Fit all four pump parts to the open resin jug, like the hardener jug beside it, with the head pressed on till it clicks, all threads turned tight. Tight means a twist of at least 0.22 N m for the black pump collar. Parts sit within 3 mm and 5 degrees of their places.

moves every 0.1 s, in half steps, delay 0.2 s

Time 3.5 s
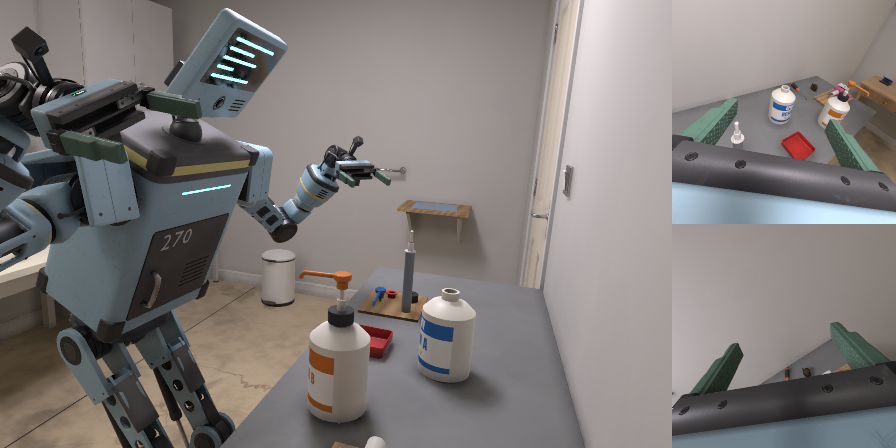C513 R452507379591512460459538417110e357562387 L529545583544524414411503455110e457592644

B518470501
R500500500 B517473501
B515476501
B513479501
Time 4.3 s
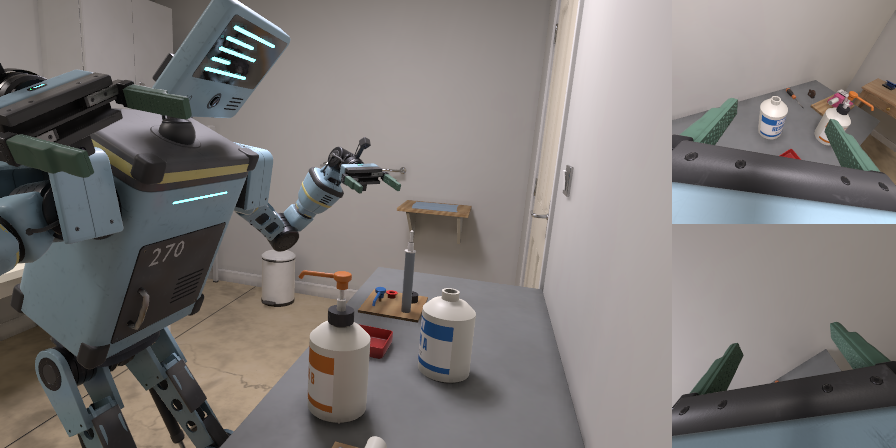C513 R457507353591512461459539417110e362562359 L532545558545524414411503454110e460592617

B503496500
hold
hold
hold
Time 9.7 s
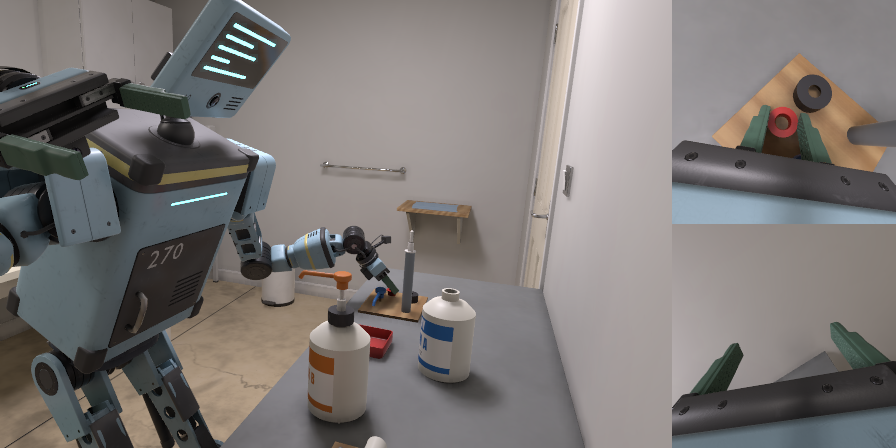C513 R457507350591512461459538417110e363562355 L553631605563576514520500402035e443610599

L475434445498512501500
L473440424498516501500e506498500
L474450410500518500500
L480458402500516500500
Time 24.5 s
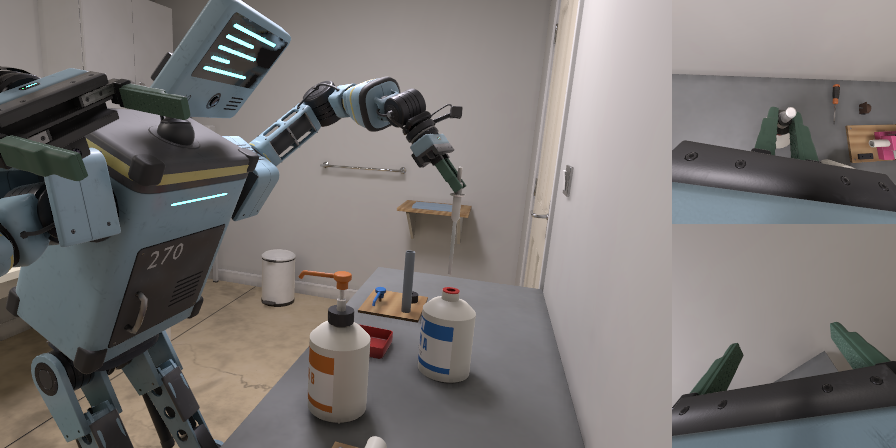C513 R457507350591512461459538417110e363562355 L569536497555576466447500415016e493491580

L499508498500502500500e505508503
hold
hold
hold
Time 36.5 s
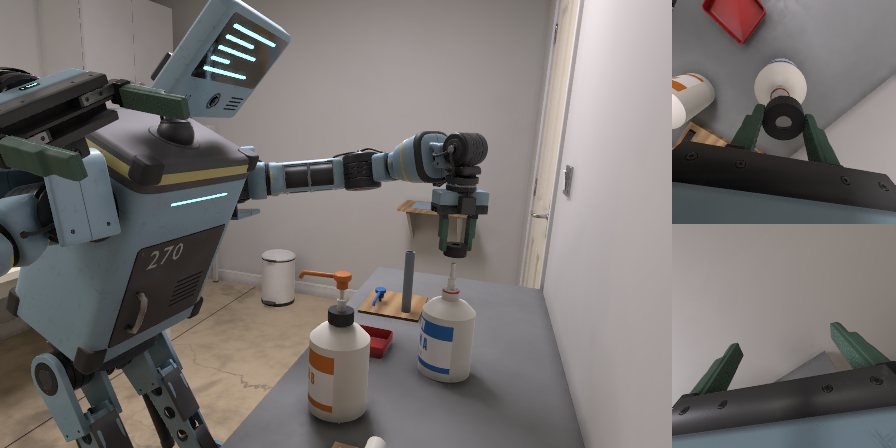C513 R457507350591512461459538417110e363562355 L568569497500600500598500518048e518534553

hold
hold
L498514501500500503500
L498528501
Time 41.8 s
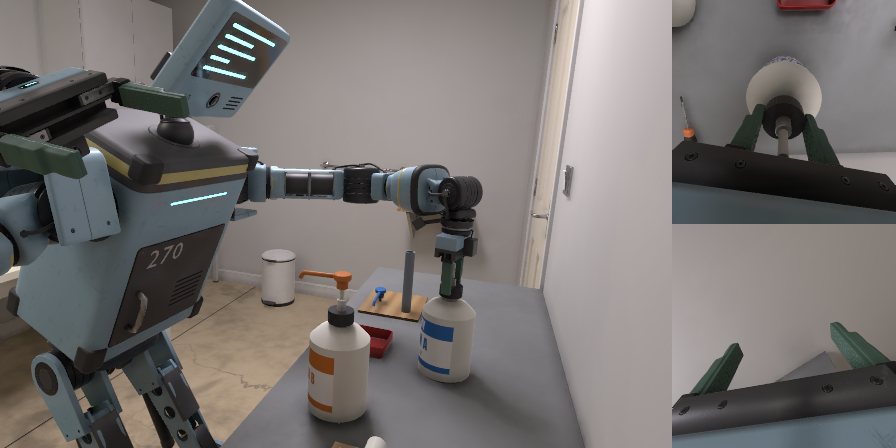C513 R457507350591512461459538417110e363562355 L567592495500600499557501582047e519543555

hold
hold
hold
L500500500
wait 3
L500500500500500500513
hold
hold
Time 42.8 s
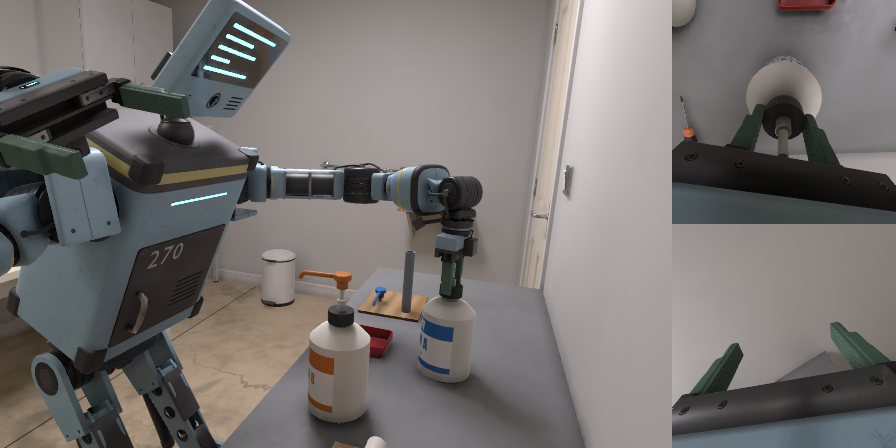C513 R457507350591512461459538417110e363562355 L567592495500600499557501582047e519543555

hold
hold
L500502500501486502500
L500506500501466502500
L500508500501438502500
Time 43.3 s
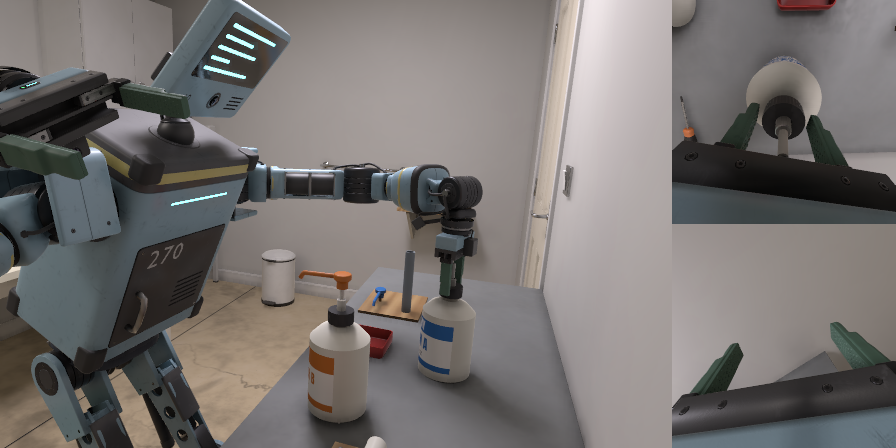C513 R457507350591512461459538417110e363562355 L567592495500600499556501583060e519543555

L500504500500412500500
L500500500502398499500
L500500500500396500500
L500500500500396500500
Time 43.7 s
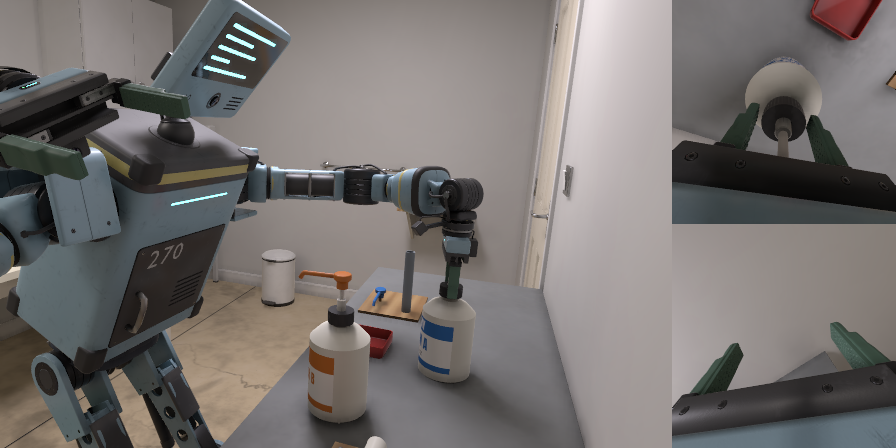C513 R457507350591512461459538417110e363562355 L567593495499600499515501599060e519544555

L500500500500394500500
L500500500500394500500
L500500500500394500500
L500500500500394500500
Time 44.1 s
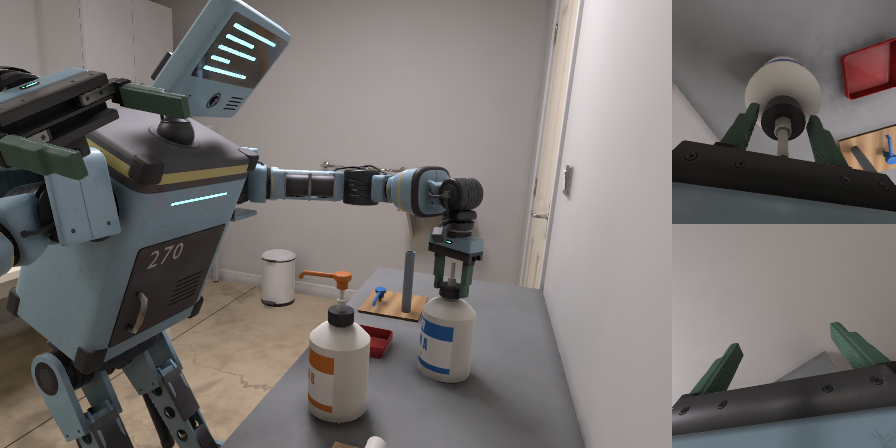C513 R457507350591512461459538417110e363562355 L567593495499600499432500573060e519544555

L500500500500394500500
L500502500500396500500
L502500499500394500500e500496500
L502500499500394500500
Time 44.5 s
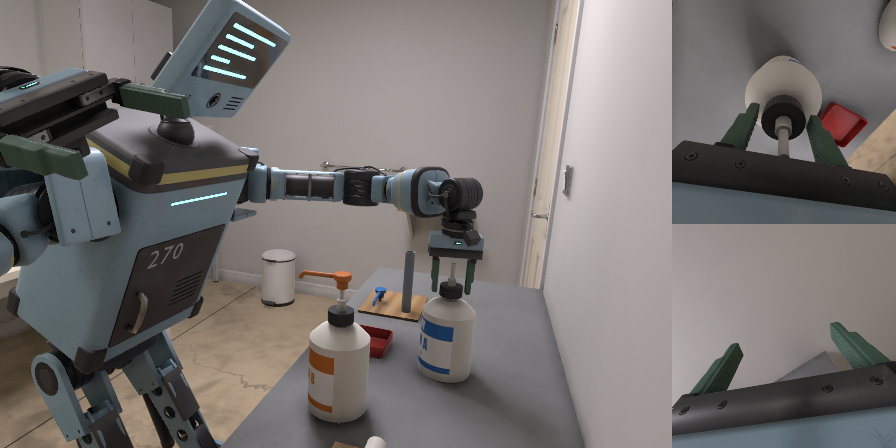C513 R457507350591512461459538417110e363562355 L567593495499600499400499502060e519545555

L500498500500394500500
L500502500498396501500
L500500500500396500500
L500500500500394500500
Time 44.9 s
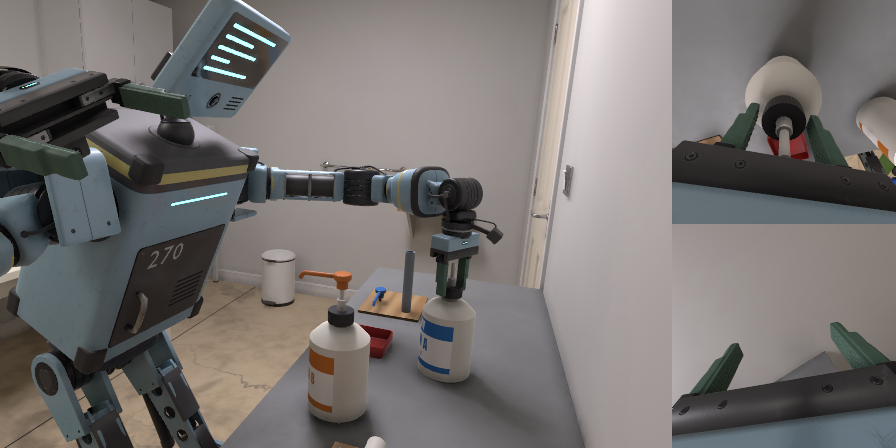C513 R457507350591512461459538417110e363562355 L567592495500600498429499429060e519545555

L500500500500394500500
L500500500500394500500
L502500499500394500500
L500500500500396500500e500494500
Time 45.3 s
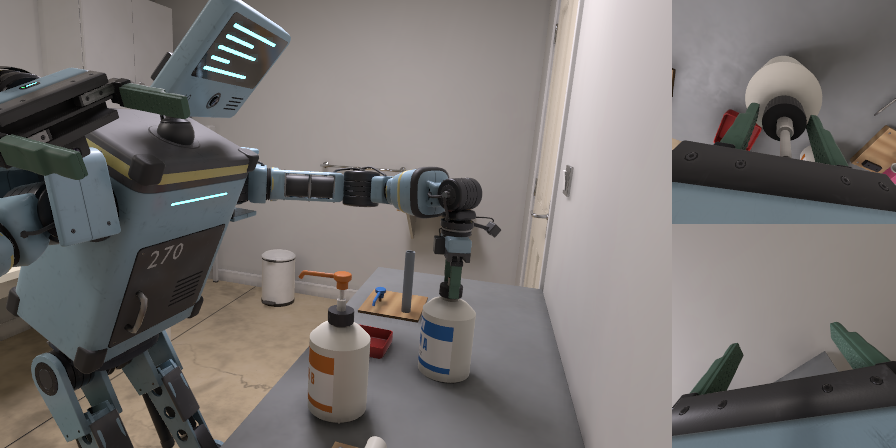C513 R457507350591512461459538417110e363562355 L567593495500600498502498400060e519546555

L500500500500394500500
L500498500500394500500
L500502500501394502500
L500500500500394500500
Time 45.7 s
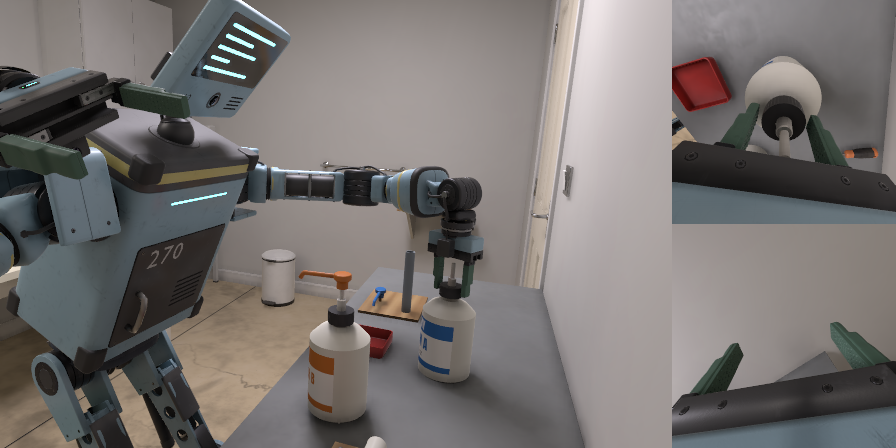C513 R457507350591512461459538417110e363562355 L568593495501600499573499432060e519545555

L500500500500396500500
L501500502498414501500
L500500500500444500500
L500500500500472500500
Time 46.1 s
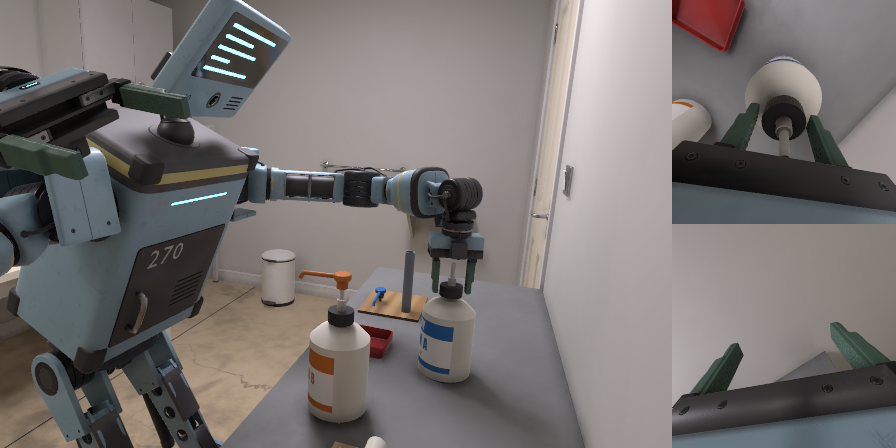C513 R457507350591512461459538417110e363562355 L568593495500600500600500495060e519546554

L500500500500490500500
hold
L500500500500500500476
hold
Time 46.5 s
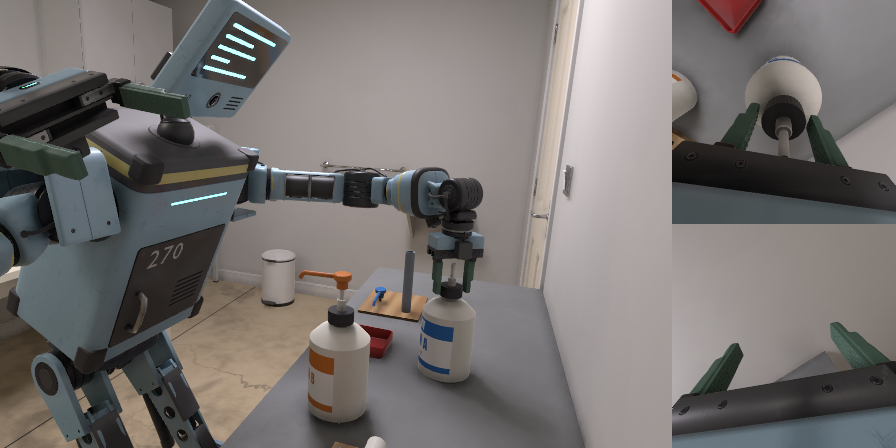C513 R457507350591512461459538417110e363562355 L568593495500600500597500522060e519546554

hold
hold
hold
L500500500500514500500
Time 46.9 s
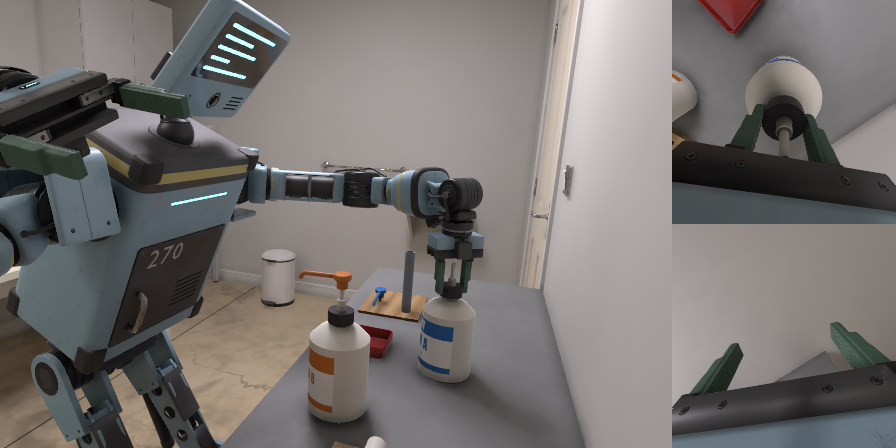C513 R457507350591512461459538417110e363562355 L567593495500600500597500522048e519546554

L500500500500536500500
L500500500500564500500
L500500500500588500500
L500502500500602500500
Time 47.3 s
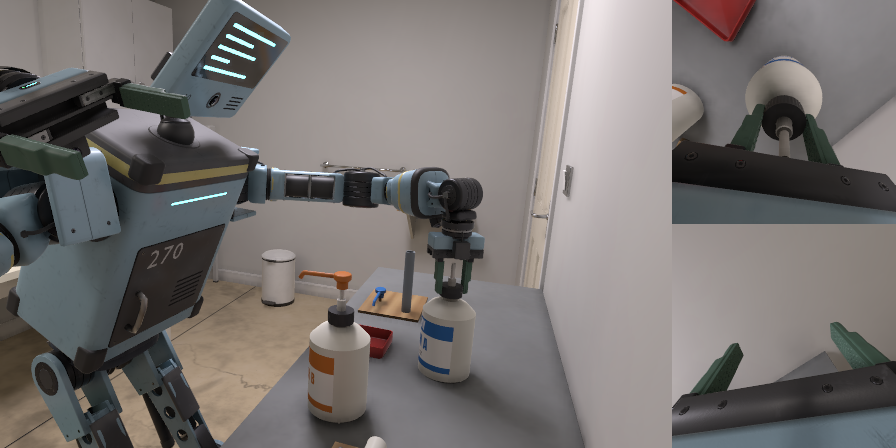C513 R457507350591512461459538417110e363562355 L567593495500600500600500503048e519546554

L502502499500606500500
L502502499500606500500
L502502499499606498500
L500502500500606500500
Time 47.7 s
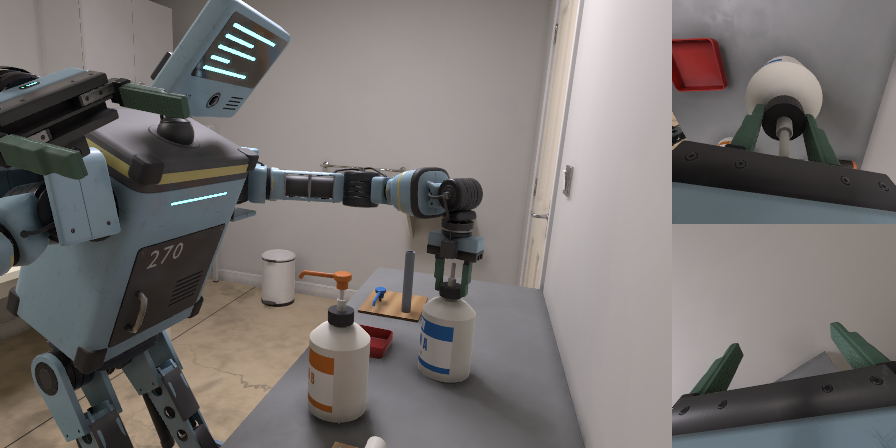C513 R457507350591512461459538417110e363562355 L567593495500600499574499433048e519546554

L500502500500606500500
L502502499499606498500
L502502499500606500500
L502502499500606500500
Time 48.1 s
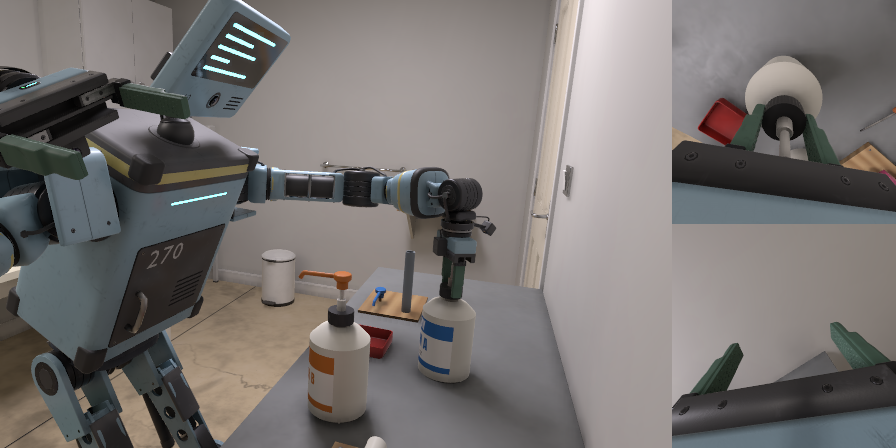C513 R457507350591512461459538417110e363562355 L567593495500600499503499400048e519546555

L502502499499606498500
L500502500500606500500
L500502500500606500500
L500502500498606501500
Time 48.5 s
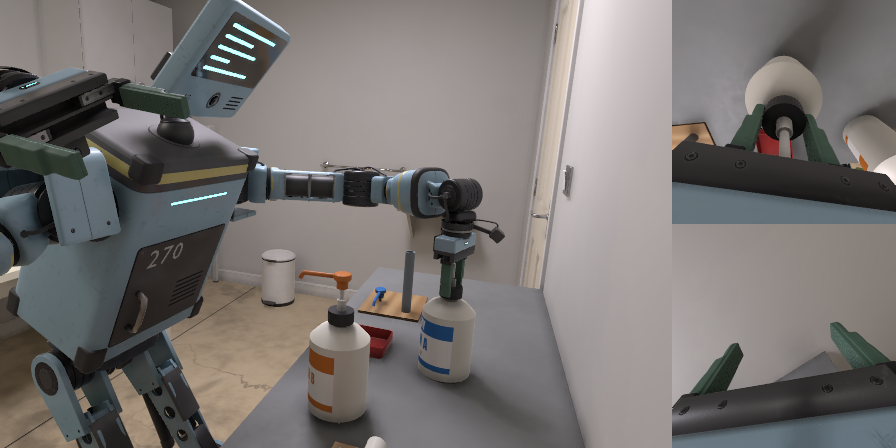C513 R457507350591512461459538417110e363562355 L567593495500600499430499428048e519545555

L500502500500606500500
L500502500500606500500
L500502500498606501500
L500502500498606501500
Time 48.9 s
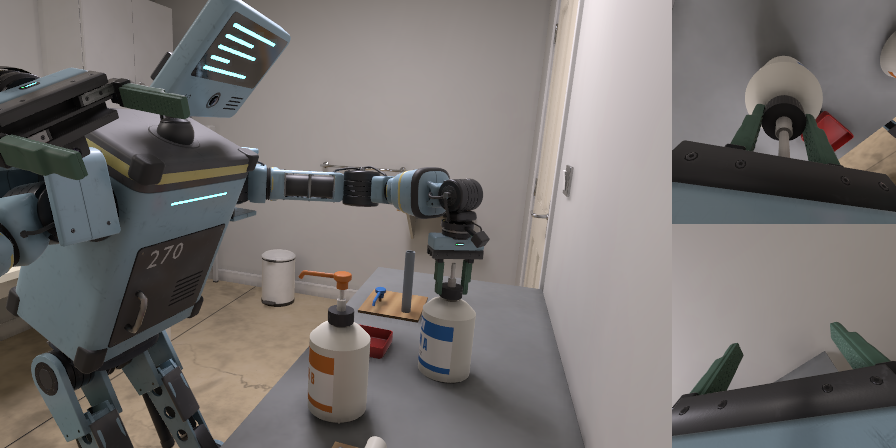C513 R457507350591512461459538417110e363562355 L567593495499600499400499491048e519545555

L500502500500606500500
L500502500500606500500
L500502500500606500500
L500502500500606500500
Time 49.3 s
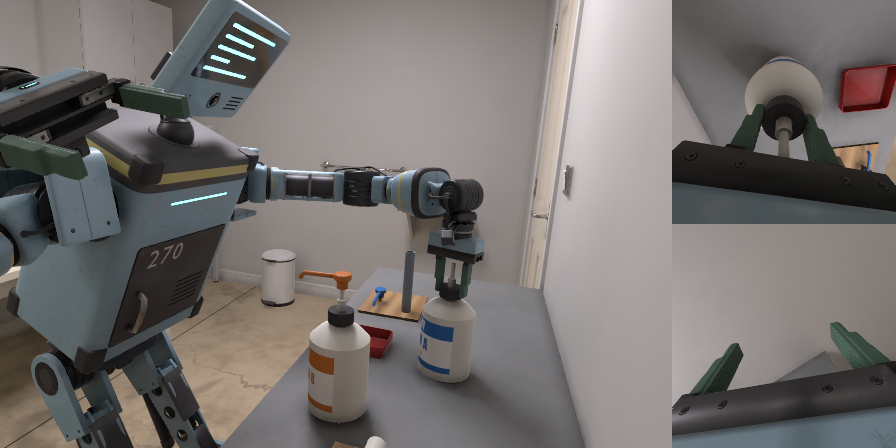C513 R457507350591512461459538417110e363562355 L567593495499600499424500566048e519545554

L500502500500606500500
L500502500500606500500
L500502500500606500500
L500502500500586500500
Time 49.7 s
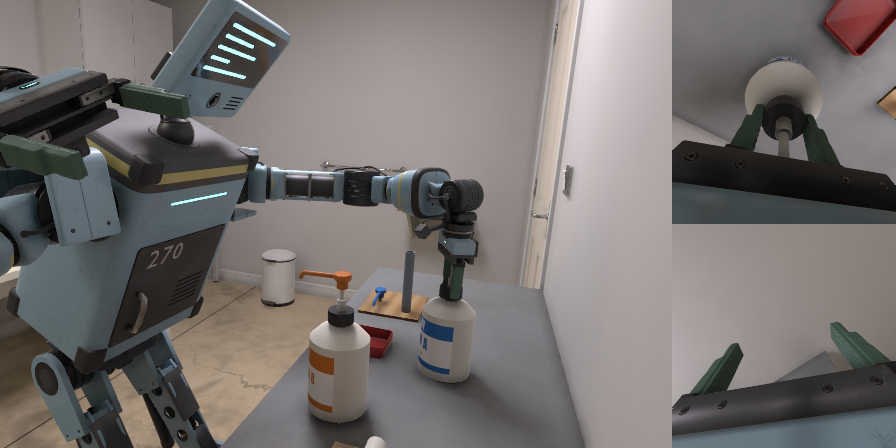C513 R457507350591512461459538417110e363562355 L567593495499600500505500600048e519545554

L500502500500556500500
L500502500500530500500
hold
hold
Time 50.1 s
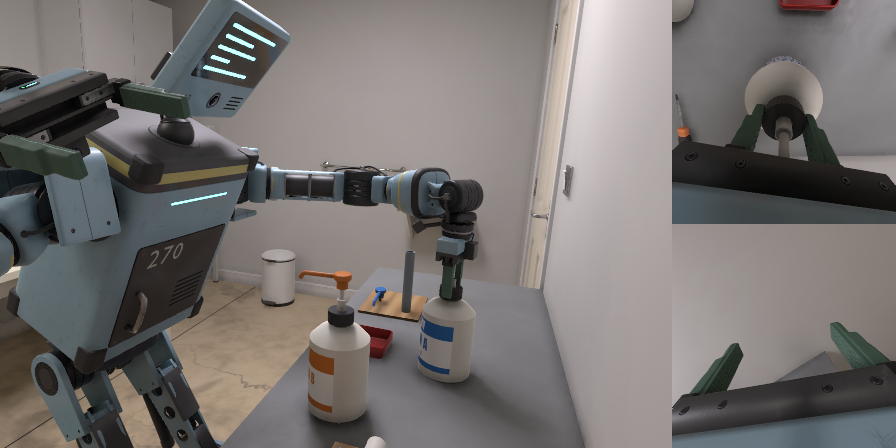C513 R457507350591512461459538417110e363562355 L567593495499600500557500582048e519545554

L500502500500500500512
hold
hold
hold
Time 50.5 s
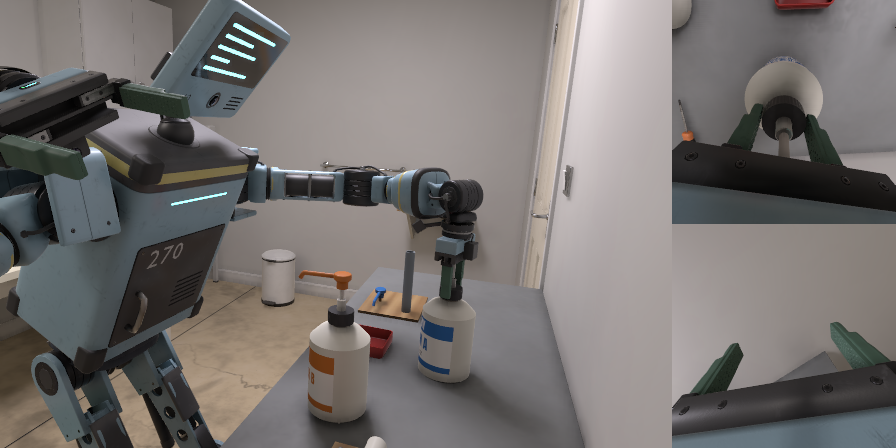C513 R457507350591512461459538417110e363562355 L567594495499600500559500581052e519545554

hold
L500500500500486500500e500492500
L500500500500464500500
L501498502500438500500
L501500502500416500500
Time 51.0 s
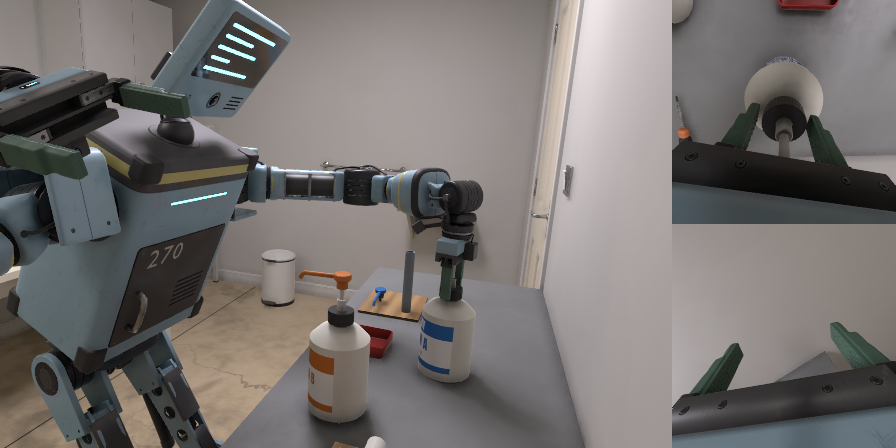C513 R457507350591512461459538417110e363562355 L567594495499600500552500585060e519544554

L502500499500402497500
L500500500500398497500
L499500498500398500500
L500500500500398500500
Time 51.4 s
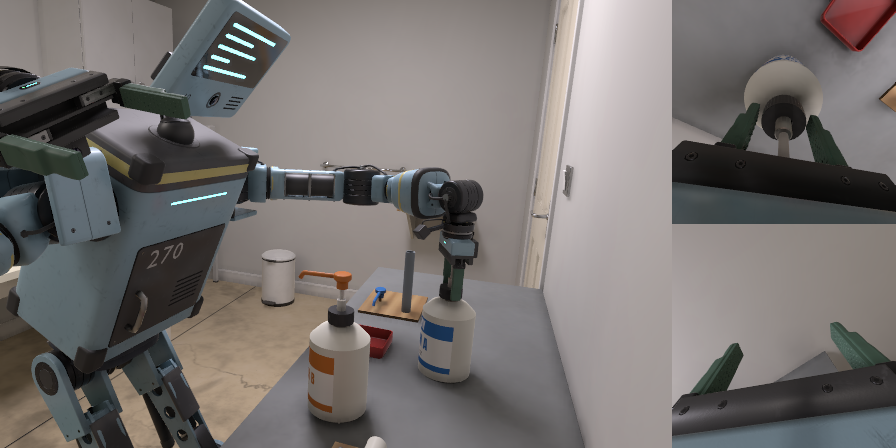C513 R457507350591512461459538417110e363562355 L568594495500600500489500599060e519544554

L500500500500398500500
L500500500499398498500
L500500500499398498500
L500500500500398500500
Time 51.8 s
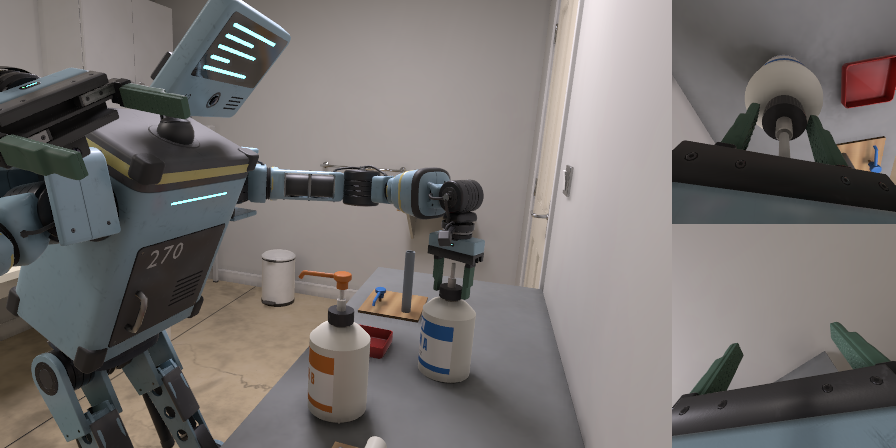C513 R457507350591512461459538417110e363562355 L568594495500600500423500563060e519545554

L500500500500416500500
L500500500502446499500
L500500500502472499500
L500500500500490500500
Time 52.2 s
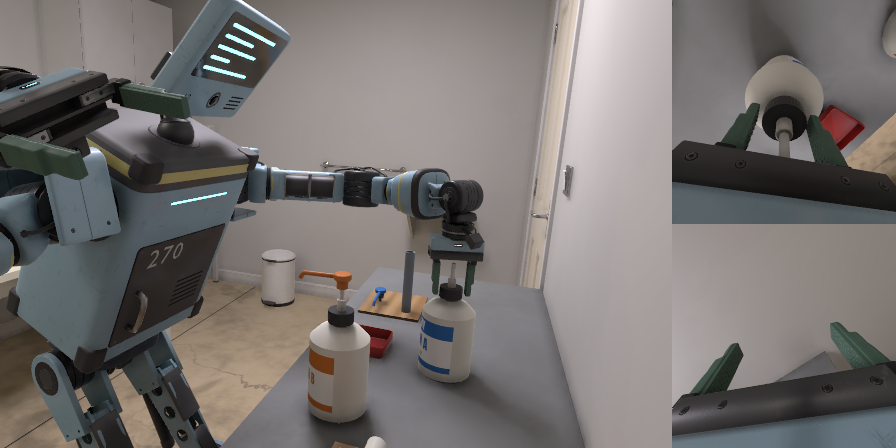C513 R457507350591512461459538417110e363562355 L568594495500600500400500501060e519545554

hold
L500500500500500500476
hold
hold
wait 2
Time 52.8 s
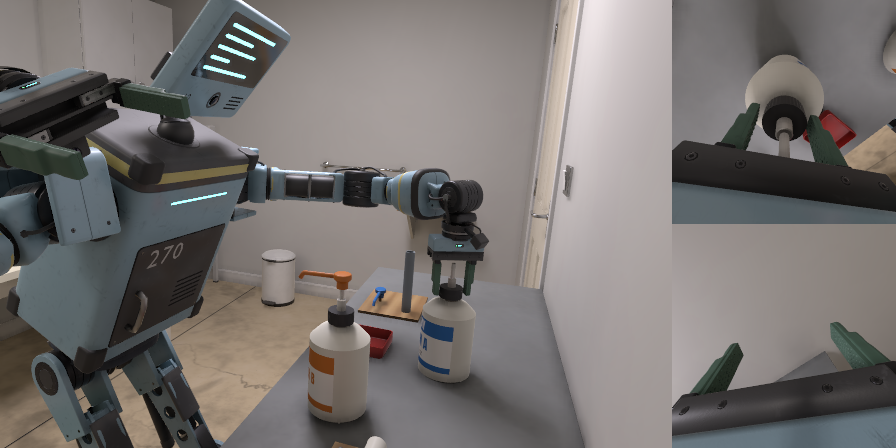C513 R457507350591512461459538417110e363562355 L568594495500600500400500493060e519545554

hold
hold
L500500500500512500500
L500500500500530500500
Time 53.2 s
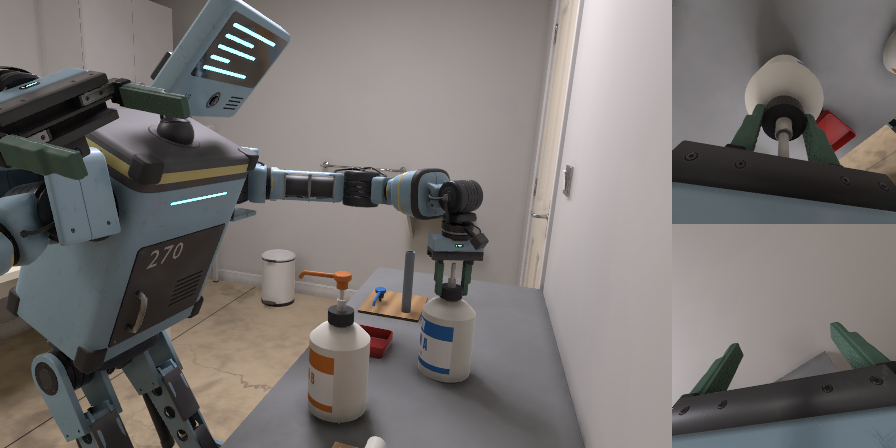C513 R457507350591512461459538417110e363562355 L567594495500600500400500493047e519545554

L500500500500552500500
L500502500498572501500
L500502500498584501500
L500502500500586503500
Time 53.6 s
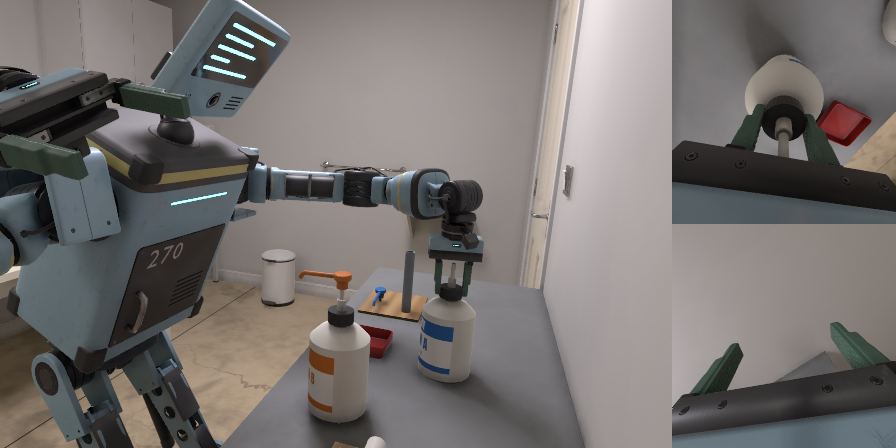C513 R457507350591512461459538417110e363562355 L567594495500600500403500522047e519545554

L500504500500586503500
L500504500500586503500
L500504500500578503500
L500504500500564503500
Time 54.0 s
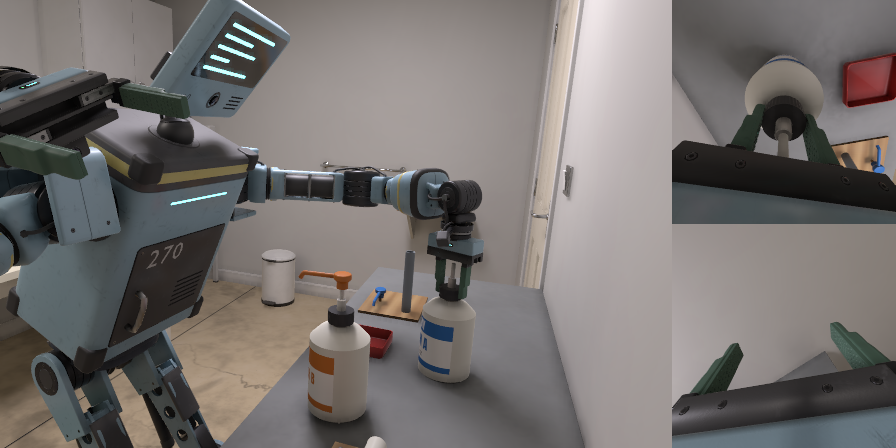C513 R457507350591512461459538417110e363562355 L568594495501600500436501577047e519545555

L500506500501550502500
L500510500501542502500
L500514500503538503500
L500516500503534503500
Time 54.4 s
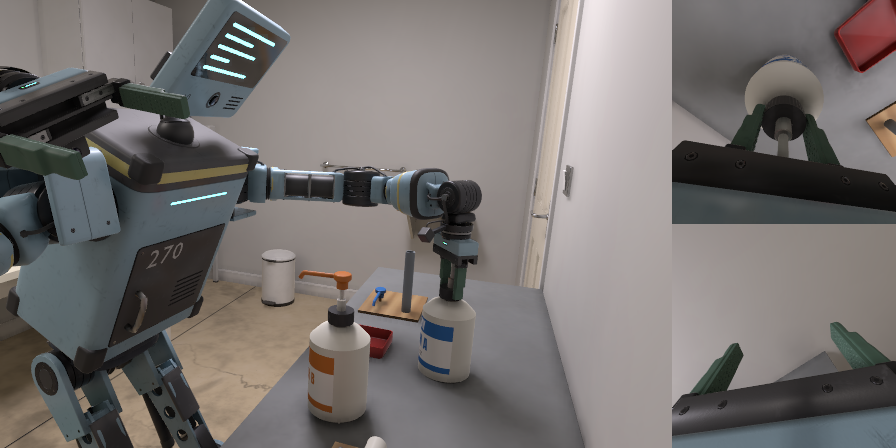C513 R457507350591512461459538417110e363562355 L568594495501600499477501597047e519545555

L500516500503530503500
L500516500503526503500
L500516500503518503500
hold
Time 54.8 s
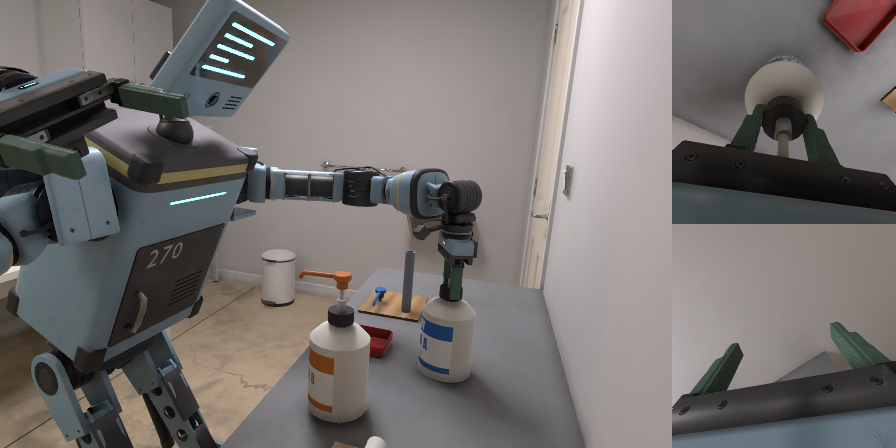C513 R457507350591512461459538417110e363562355 L568594495500600499501501600047e519545555

L498516501501504502500
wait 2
L498512501
L498506501501502502517
L498504501
hold
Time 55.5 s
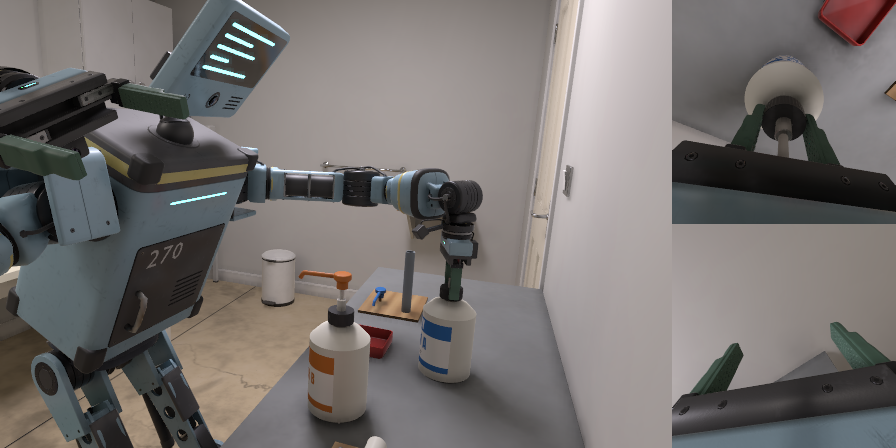C513 R457507350591512461459538417110e363562355 L568594495500600499506501600047e519545555

hold
hold
hold
L500500500
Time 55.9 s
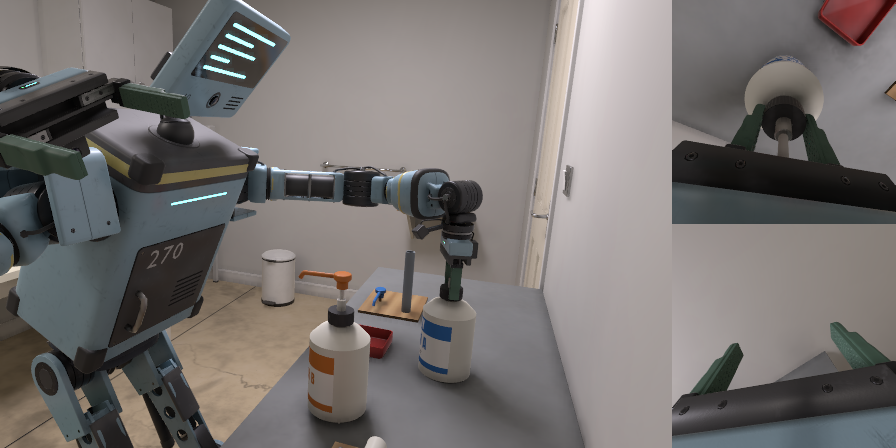C513 R457507350591512461459538417110e363562355 L568594495500600499506501600053e519545555

hold
hold
L500490500
L500476500
L500468500
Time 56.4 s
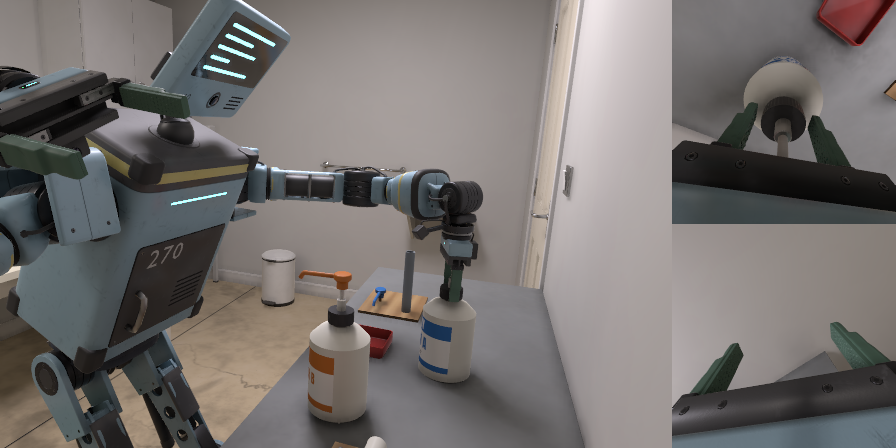C513 R457507350591512461459538417110e363562355 L568594495500600499507501600064e519545554

L500466500500498500500e502476496
L503470500500488497500
L504476502499476496500
L502482506498462494500
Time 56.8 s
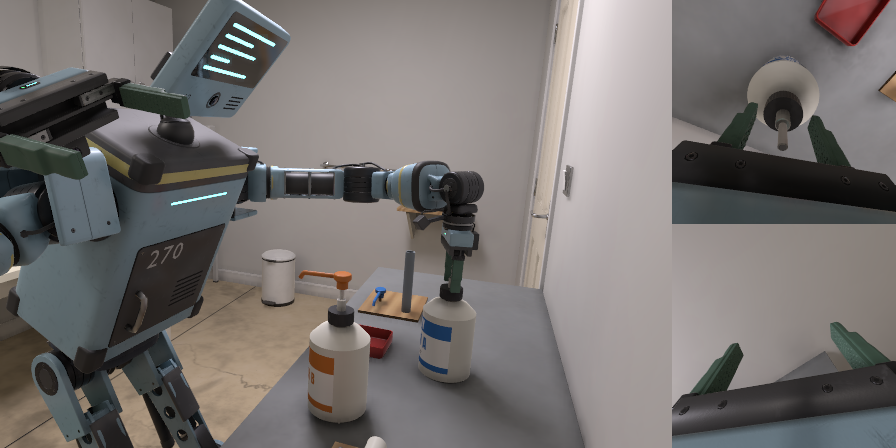C513 R457507350591512461459538417110e363562355 L568588495500600499506501600064e519542554

L503488510496450493500
L504496515495444491500
L504502517494442490500
L501508520494444490500
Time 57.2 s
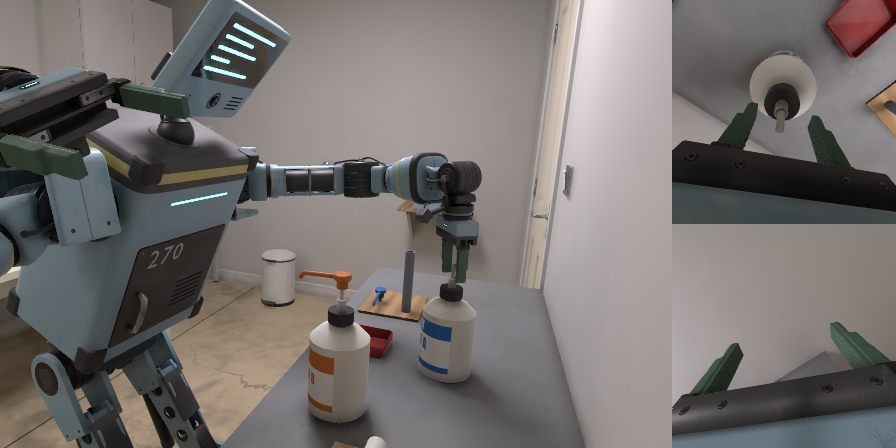C513 R457507350591512461459538417110e363562355 L568584497504600499479502598064e518540557

L501512523495444491500
L498514525492444491500
L498514528492444491500
L496514532491442489500
